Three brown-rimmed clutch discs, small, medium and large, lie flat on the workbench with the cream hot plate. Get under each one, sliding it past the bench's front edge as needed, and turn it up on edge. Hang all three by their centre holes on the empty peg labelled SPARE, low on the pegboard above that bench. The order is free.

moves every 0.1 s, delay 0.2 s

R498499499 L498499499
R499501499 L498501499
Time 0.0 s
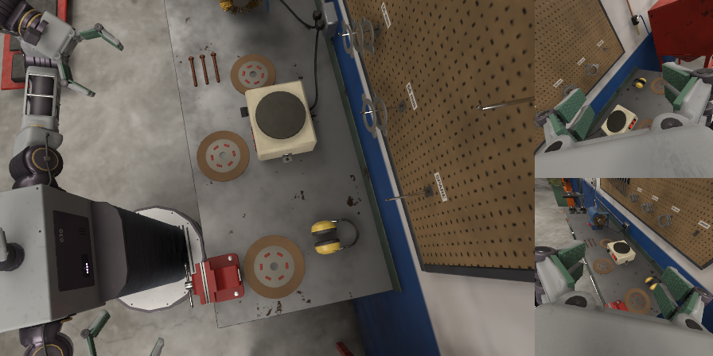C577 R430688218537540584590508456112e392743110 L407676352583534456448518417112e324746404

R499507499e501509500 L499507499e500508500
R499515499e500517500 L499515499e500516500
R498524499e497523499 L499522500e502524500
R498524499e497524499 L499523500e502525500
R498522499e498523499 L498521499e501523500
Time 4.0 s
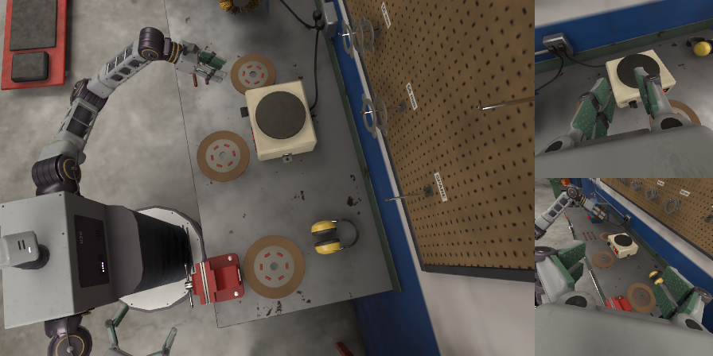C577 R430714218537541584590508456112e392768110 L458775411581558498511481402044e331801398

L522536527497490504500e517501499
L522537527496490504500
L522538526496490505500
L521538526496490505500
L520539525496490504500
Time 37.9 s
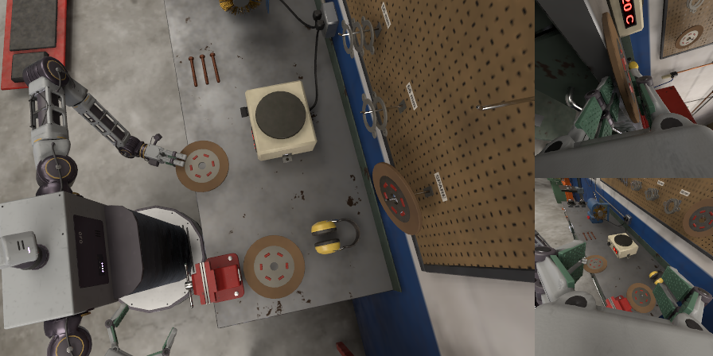C577 R430714218537541584590508456112e391768109 L408854350596500473500400500020e309771402

hold
L498496500501499500500
L499485500502499498500
L503470501503500495500
L510459502505500492500
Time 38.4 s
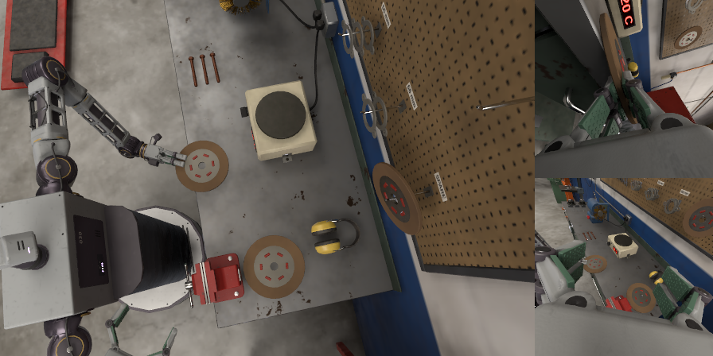C577 R430714218537541584590508456112e391768109 L408853350597500474500400500008e309771401

L518451502505499488500
L523450502505499487500
L527451498505500488500
L530454492505500488500
L532455485505500489500
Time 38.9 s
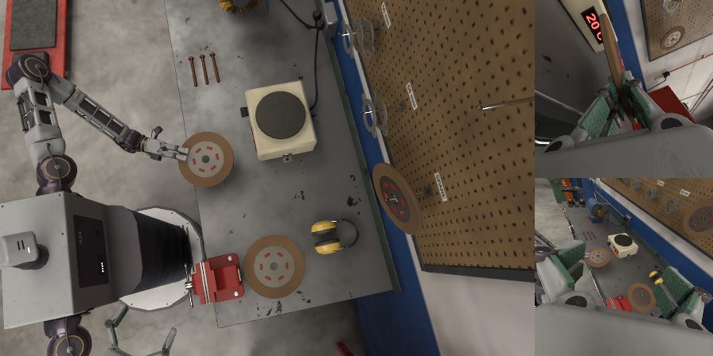C577 R430714218537541584590508456112e391768109 L416831351596492474489401489008e300764399

L533456480504500490500
L533456479504500490500
L533456478504501489500
L533457478504501489500
L533457478504500490500
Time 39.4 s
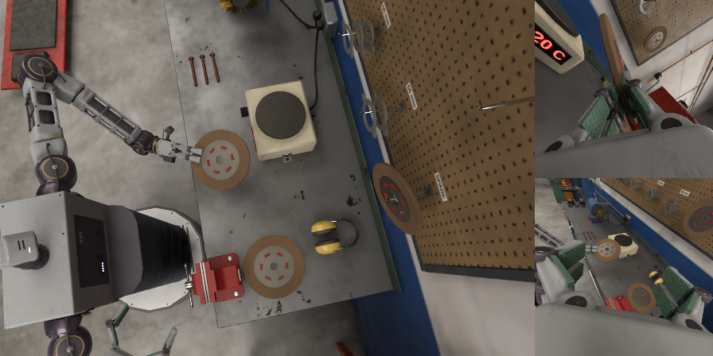C577 R430714218537541584590508456112e391768109 L435809343595482473477405479008e304766400

L534457479503500490500
L535458479503500490500
L536459479504500490500
L537460478504500490500
L537461478504500490500e551504500
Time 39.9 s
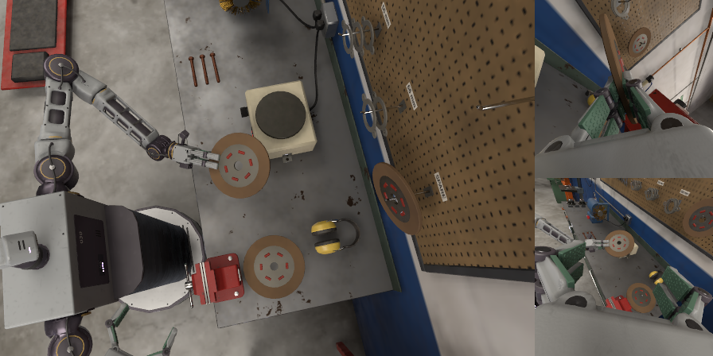C577 R430714218537541584590508456112e391768109 L454789331592473472465411471008e321772404

Re504502502 L538461479504500490500e553500496
L539461479504500490500
L540462479504500490500
L540464480504500491500
L540463480504499491500
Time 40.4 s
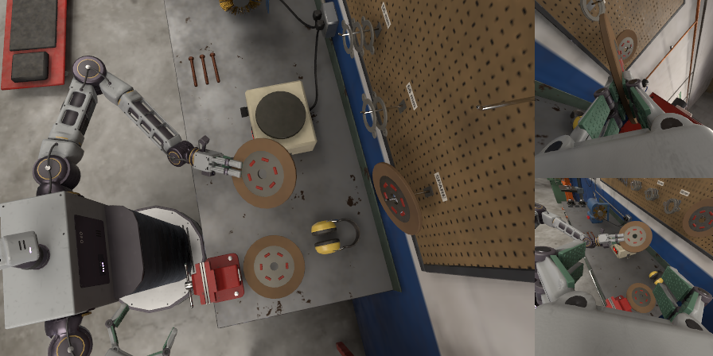C577 R430714218537541584590508456112e392768109 L475770320588465468455419463008e346773403

L540464480504499490500e549495482
L540465480503500490500e548494479
L541466481503500491500e546495476
L542466481504499491500e544495474
L542466481504499491500e543494471
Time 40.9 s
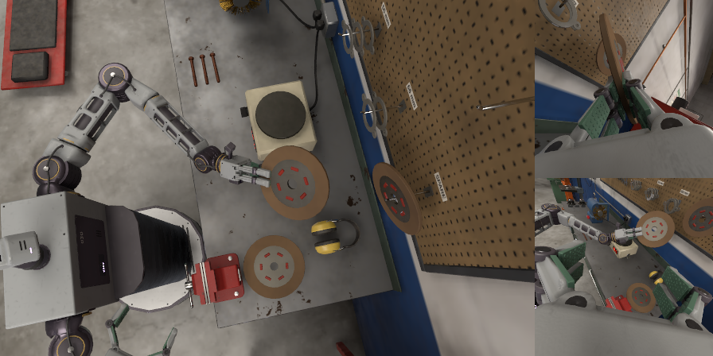C577 R430714218537541584589508456112e392768110 L501751308583457464444430456008e375770393

L541466481503499491500e542494468
L541466481503499491500e540494465
L541466481503499491500e538493462
L540466481503499492500e537490458
L538468482503499492500e534490456
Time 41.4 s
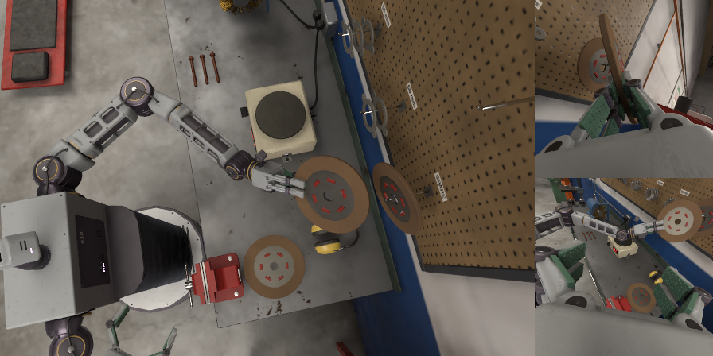C577 R430714218537541584589508456112e392768109 L524736298577450460436441450008e395765376

L534470484503499492500e530489455
L528474488502499493500e525491458
L519480492501499494500e518492465
L507488497
hold
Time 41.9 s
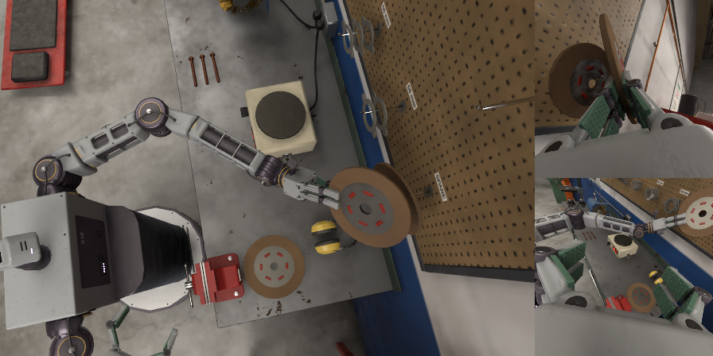C577 R430714218537541584589509456112e392768109 L542724290573447457432451446008e407760360

L497494502
L498495502498500497500
hold
L498496500498500497500
hold
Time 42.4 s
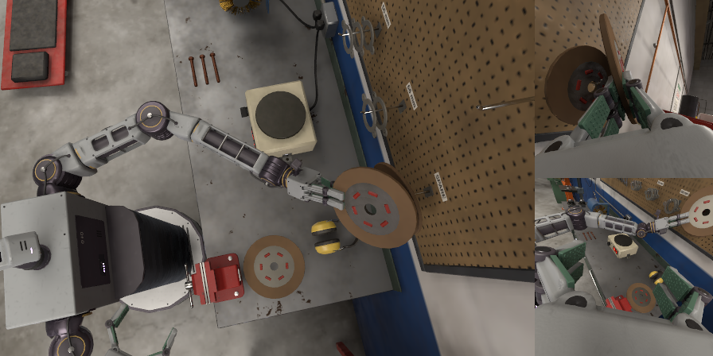C577 R430714218537541584590508456112e392768109 L543723289572445457431452446008e409758356

hold
hold
L497495501498499497500
L496495501
L495495502
hold
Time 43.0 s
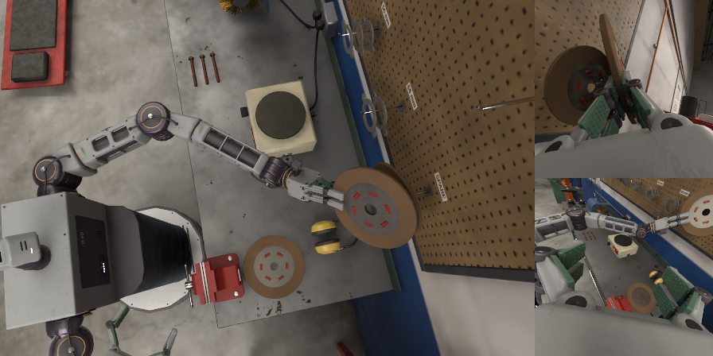C577 R430714218537540584590508456112e392768109 L543723289572444458431452446008e409759356

L497494502
hold
hold
L505499504
L513503507
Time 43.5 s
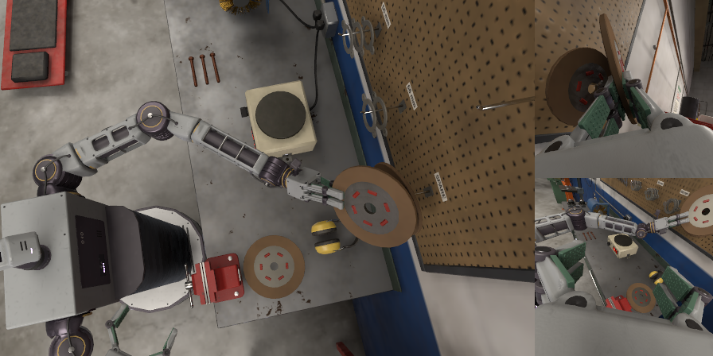C577 R430714218537540584590508456112e392768109 L543722290572444458431452446008e409759356

L518507509
L518507509
L514505509
L509503508
L507504508
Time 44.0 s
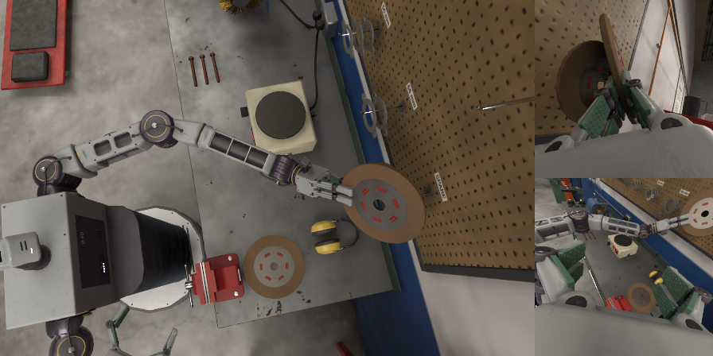C577 R430714218537541584590509456112e392768109 L552727293571444458430452446008e413759346

L507504507
L508502504498497501500
L509500501498496503500
L507501499498497502500
L504503498498497502500
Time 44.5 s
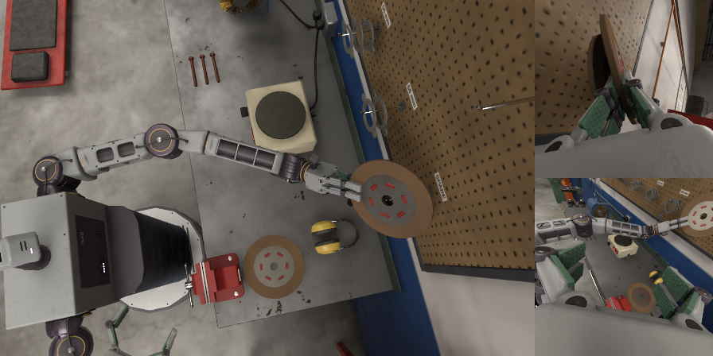C577 R430714218537541584590508456112e392768109 L557730296572445459432452446008e415761340

L502503499
hold
hold
hold
L500496502
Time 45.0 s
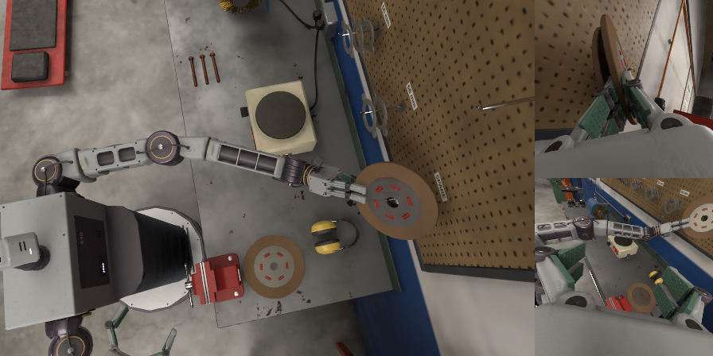C577 R430714218537540584590508456112e392768109 L560732295575446461434449444008e417762335

L502494502498498502500
L503492501
L502491501498498501500
hold
L497492500499498499500
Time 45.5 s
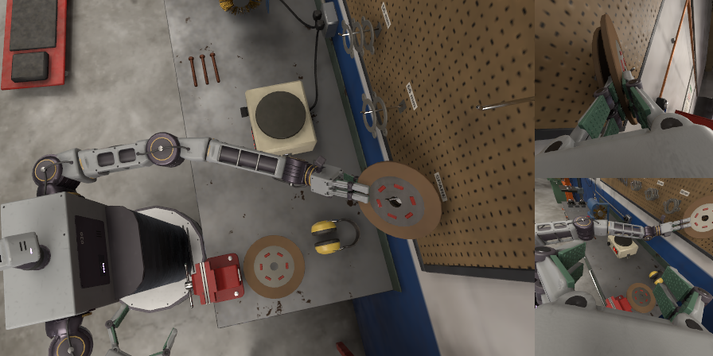C577 R430714218537540584590508456112e392768110 L562731295577448462436447444008e417761333

hold
hold
L497494500499499501536
hold
hold
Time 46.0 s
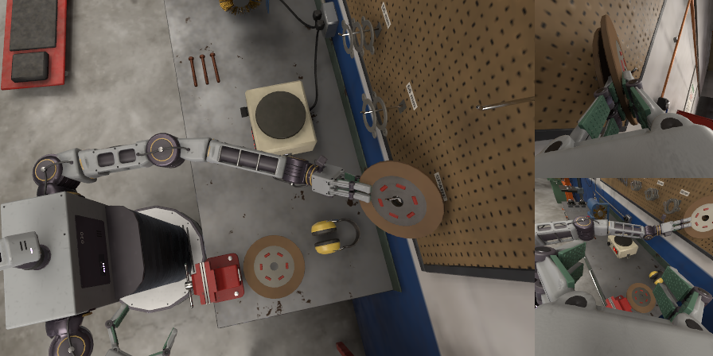C577 R430714218537541584590508456112e392768109 L562731295577449463437447443008e417761332

hold
L497501500
hold
L497500502
L500505508500498502500
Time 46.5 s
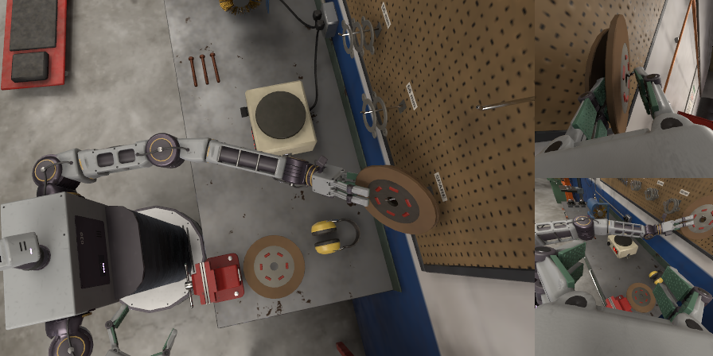C577 R430714218537540584590508456112e392768109 L562730295578449463438446443044e417760332

L504510514499495505500
L507514518498493507500
L507516520498493507500
L505517523499493506500
L502519525499493506500
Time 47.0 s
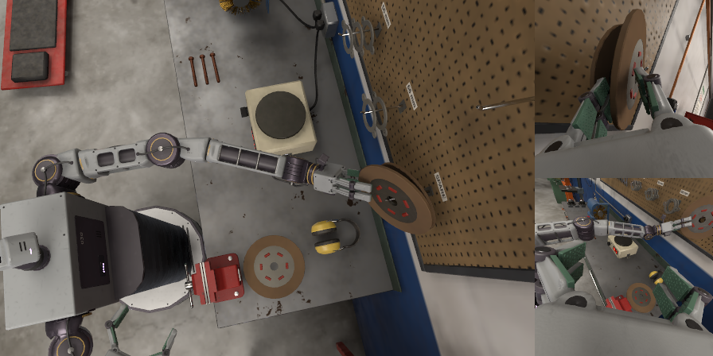C577 R430714218537540584590508456112e392768109 L566735300584455470447441439044e417762333

L496523526498494506500
L490525525499495506500
L482524513502498506500
L477520498505502505500e488507533
L474519488507504505500
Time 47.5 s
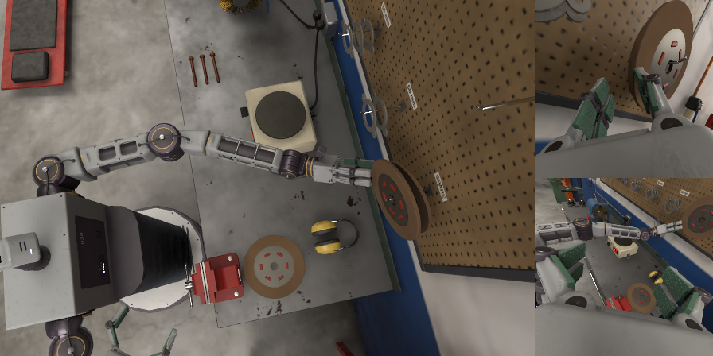C577 R430714218537540584590508456112e392768110 L566748313591465480461435435044e413770348

L473521478509507506500
L472523470512510507500
L471523467513511508500
L471524467513511508500
L471523466513511508500
